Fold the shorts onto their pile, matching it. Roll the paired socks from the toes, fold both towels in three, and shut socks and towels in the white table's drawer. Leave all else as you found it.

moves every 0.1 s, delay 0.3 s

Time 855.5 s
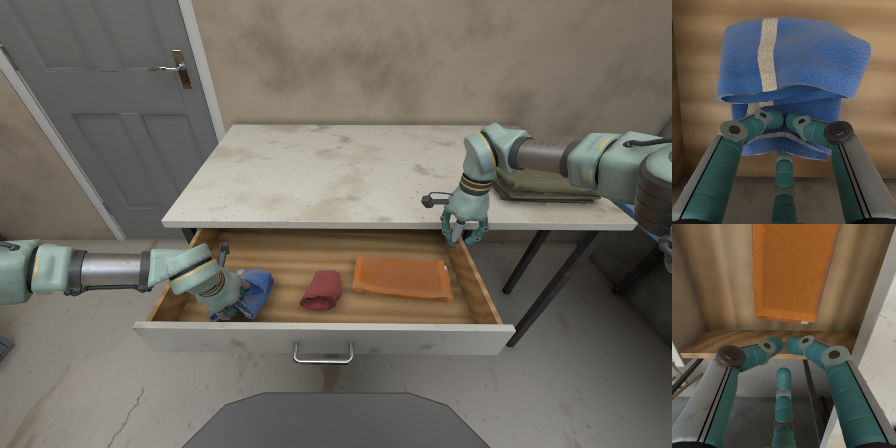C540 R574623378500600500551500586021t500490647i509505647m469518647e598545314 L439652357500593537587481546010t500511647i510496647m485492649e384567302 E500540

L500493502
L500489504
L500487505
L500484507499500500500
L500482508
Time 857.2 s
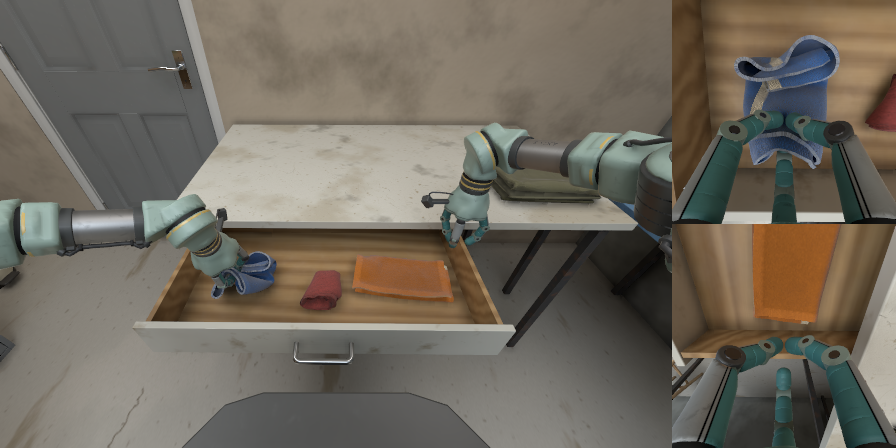C540 R574623378500600500551500586021t500490647i509505647m469518647e598545314 L439634366500594534587483547010t500511647i510496647m485492649e387556305 E500540

L501477510498500500500
L500476509497500500500
L500476508
L500476508498500500500
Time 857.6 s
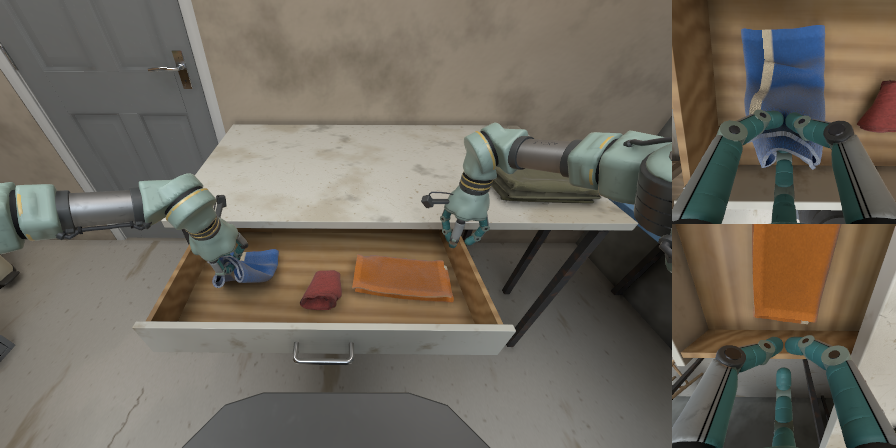C540 R574623378500600500551500586021t500490647i509505647m469518647e598545314 L439627370501595532587484547010t500511647i510496647m485492649e388552306 E500540

L500476507498500501500
L501476505498500500500
L501475504498500500500
L500474503
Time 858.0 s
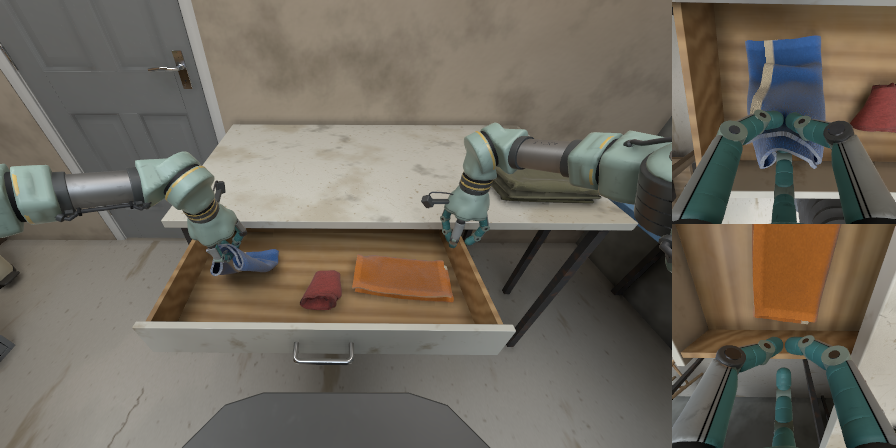C540 R574623378500600500551500586021t500490647i509505647m469518647e598545314 L439621372501596529587485548010t500511647i510496647m485492649e389549306 E500540

L500473502499500500500
L501472501499500500500
L501472501
L502472500499500500500
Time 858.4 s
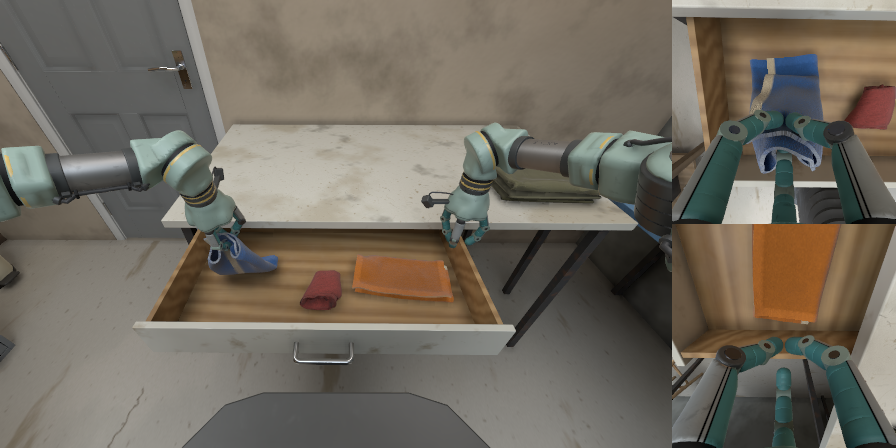C540 R574623378500600500551500586021t500490647i509505647m469518647e598545314 L439613374501596527587486548010t500511647i510496647m485492649e391544307 E500540

L502473500
L502473500499500501500
L503474500
L503476501499500500500
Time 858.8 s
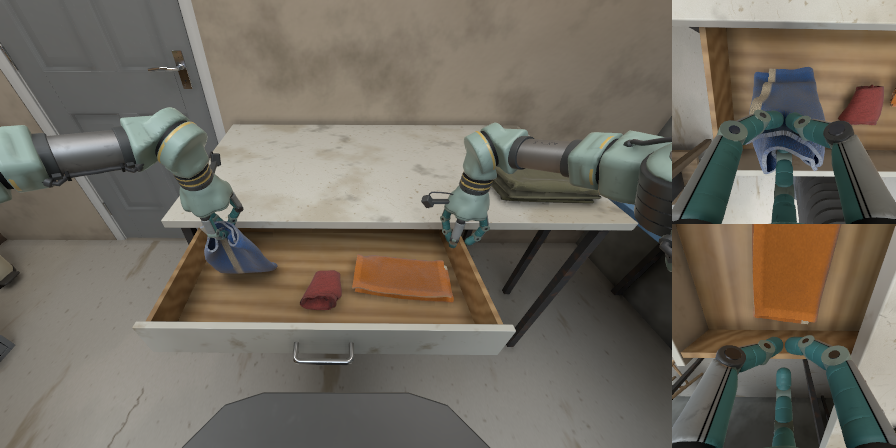C540 R574623378500600500551500586021t500490647i509505647m469518647e598545314 L440605374501596527587486548010t500511647i510496647m485492649e392539306 E500540

L503479501498500500500
L503482501
L504485501499502500500
L506487502499505500500
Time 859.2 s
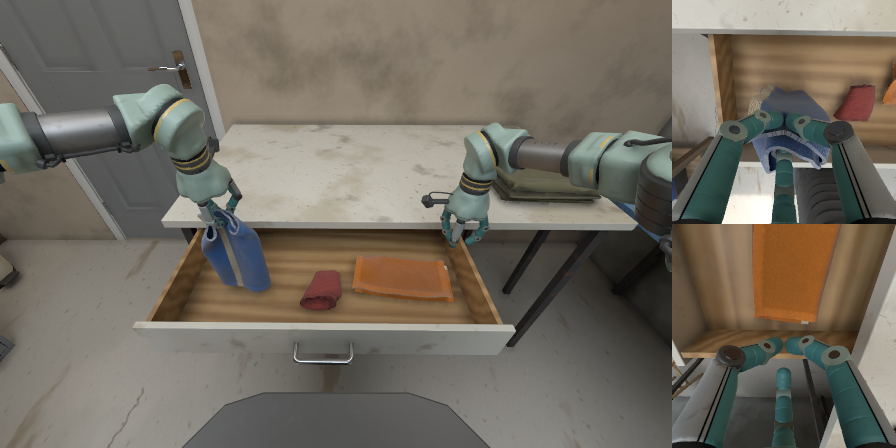C540 R574623378500600500551500586021t500490647i509505647m469518647e598545314 L441598375500597525587487548010t500511647i510496647m485492649e394535307 E500540

L509488503500509500500
L512489503500512500500
L515490504500515500500
L517490504500518500500
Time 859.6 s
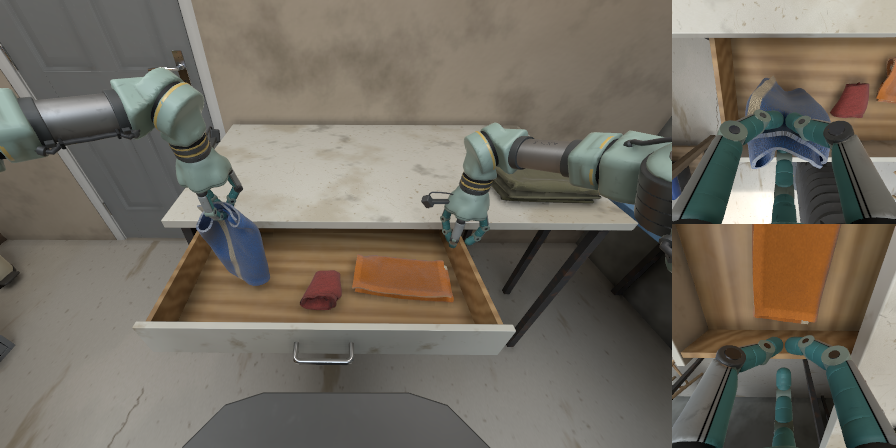C540 R574623378500600500551500586021t500490647i509505647m469518647e598545314 L442594375501597524588488546010t500511647i510496647m485492649e395534307 E500540

L519491505500521500500
L520492505500523500500
L520493505500524500500
L521494505500524500500
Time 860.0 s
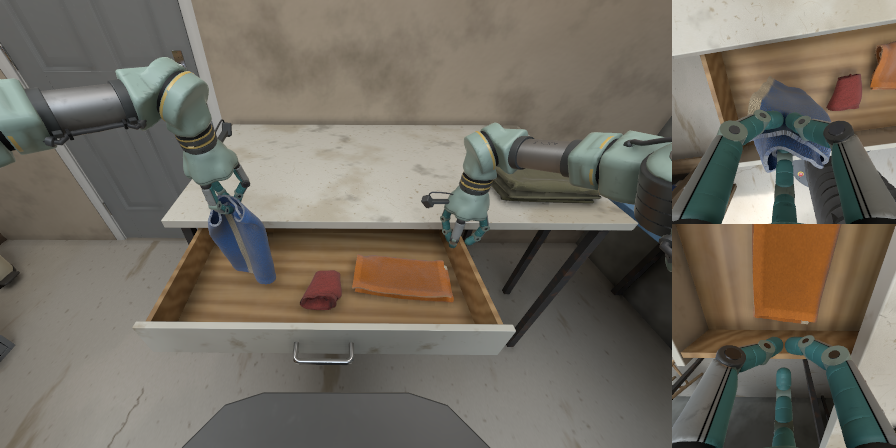C540 R574623378500600500551500586021t500490647i509505647m469518647e598545314 L447591377505597523595488528010t500511647i510496647m485493649e398532309 E500540

L520495505500523500500
L520496505501523500500
L520497505501522499500
L520498505500522499500
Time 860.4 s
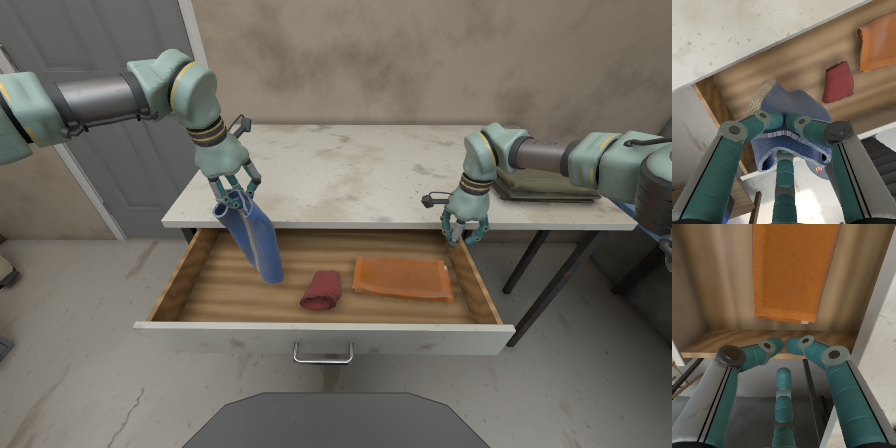C540 R574623378500600500551500586021t500490647i509505647m469518647e598545314 L453590379510597522599488507010t500511647i510496647m485493649e401532311 E500540

L521498505500522500500
L521499506500522500500
L522498507500523500500
L522499507500524500500
